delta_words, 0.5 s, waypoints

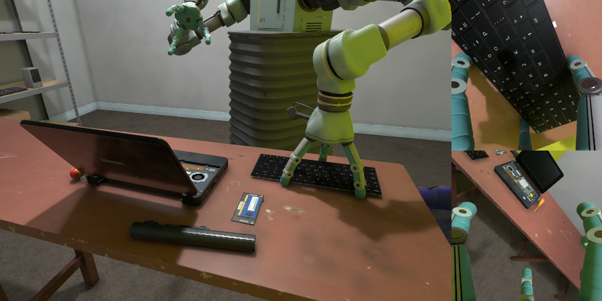R -138 37 948, -13 54 -84, -98 -19 2, 142, tips 0 -82 147, 71 41 147, -71 41 147. L 203 295 508, 2 100 6, 32 -6 94, 142, tips 0 69 152, 72 -46 146, -71 -46 145. Camera 309, 0 42 91, 100 1 0

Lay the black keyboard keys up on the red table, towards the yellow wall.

R right 0 tipaway 0 L right 0 tipaway 0t500511496i499504500m501504500
